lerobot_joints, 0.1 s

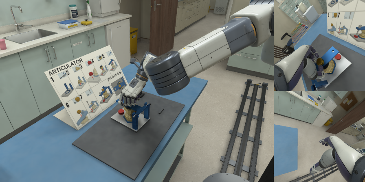R joints 106 15 -74 86 -111 99 -113, 581 2 539, 0 0 -100, 100 0 0, 96, tips 15 -12 123, 21 106 124, 4 106 125, -13 107 122, -28 104 102. L joints -9 71 -15 106 36 -97 131, 344 555 102, 1 -1 -100, 29 -96 1, 19, tips 17 -23 107, 17 -71 107, 6 -43 74, -10 -40 66, -21 -39 59. Torso joints 876. Base. Camera -317 792 630, 78 -32 -54, -38 -92 0
{"right_j1.pos": 106.2, "right_j2.pos": 15.4, "right_j3.pos": -73.7, "right_j4.pos": 86.4, "right_j5.pos": -110.9, "right_j6.pos": 98.5, "right_j7.pos": -113.5, "right_grip.pos": 100, "right_thumb_x.pos": 14.9, "right_thumb_y.pos": -12.0, "right_thumb_z.pos": 123.1, "right_index_x.pos": 21.1, "right_index_y.pos": 105.6, "right_index_z.pos": 124.2, "right_middle_x.pos": 3.9, "right_middle_y.pos": 106.3, "right_middle_z.pos": 125.3, "right_ring_x.pos": -12.5, "right_ring_y.pos": 106.7, "right_ring_z.pos": 121.6, "right_little_x.pos": -28.1, "right_little_y.pos": 104.4, "right_little_z.pos": 102.2, "left_j1.pos": -9.4, "left_j2.pos": 70.9, "left_j3.pos": -14.7, "left_j4.pos": 106.4, "left_j5.pos": 35.7, "left_j6.pos": -96.6, "left_j7.pos": 130.8, "left_grip.pos": 20, "left_thumb_x.pos": 16.6, "left_thumb_y.pos": -22.7, "left_thumb_z.pos": 106.7, "left_index_x.pos": 17.4, "left_index_y.pos": -70.6, "left_index_z.pos": 107.2, "left_middle_x.pos": 6.4, "left_middle_y.pos": -43.1, "left_middle_z.pos": 73.9, "left_ring_x.pos": -10.0, "left_ring_y.pos": -40.3, "left_ring_z.pos": 66.2, "left_little_x.pos": -21.4, "left_little_y.pos": -39.0, "left_little_z.pos": 59.4, "t1.pos": 875.7, "forward.pos": 0.0, "left.pos": 0.0, "turn_left.pos": 0.0}

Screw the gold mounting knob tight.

{"right_j1.pos": 106.2, "right_j2.pos": 15.4, "right_j3.pos": -73.7, "right_j4.pos": 86.5, "right_j5.pos": -110.9, "right_j6.pos": 98.6, "right_j7.pos": -113.4, "right_grip.pos": 100, "right_thumb_x.pos": 14.9, "right_thumb_y.pos": -12.0, "right_thumb_z.pos": 123.1, "right_index_x.pos": 21.1, "right_index_y.pos": 105.6, "right_index_z.pos": 124.3, "right_middle_x.pos": 3.9, "right_middle_y.pos": 106.3, "right_middle_z.pos": 125.3, "right_ring_x.pos": -12.6, "right_ring_y.pos": 106.7, "right_ring_z.pos": 121.6, "right_little_x.pos": -28.1, "right_little_y.pos": 104.4, "right_little_z.pos": 102.2, "left_j1.pos": 0.5, "left_j2.pos": 61.5, "left_j3.pos": -14.1, "left_j4.pos": 98.0, "left_j5.pos": 37.0, "left_j6.pos": -111.4, "left_j7.pos": 140.6, "left_grip.pos": 20, "left_thumb_x.pos": 16.8, "left_thumb_y.pos": -22.8, "left_thumb_z.pos": 106.6, "left_index_x.pos": 17.4, "left_index_y.pos": -70.1, "left_index_z.pos": 107.5, "left_middle_x.pos": 6.4, "left_middle_y.pos": -43.2, "left_middle_z.pos": 74.0, "left_ring_x.pos": -10.0, "left_ring_y.pos": -40.4, "left_ring_z.pos": 66.3, "left_little_x.pos": -21.3, "left_little_y.pos": -39.1, "left_little_z.pos": 59.2, "t1.pos": 875.8, "forward.pos": 0.1, "left.pos": -0.1, "turn_left.pos": 0.0}
